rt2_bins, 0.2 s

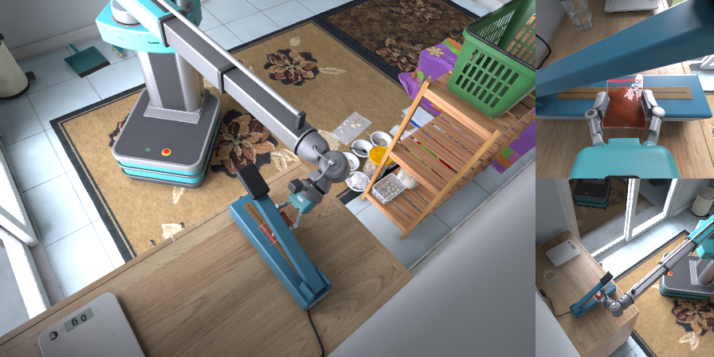R 858 674 95, 64 -58 -50, -67 -74 -1, 47. Camera 1229 663 834, -56 -4 -83, -14 99 5

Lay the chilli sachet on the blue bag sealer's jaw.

0 129 126 124 133 135 128 84
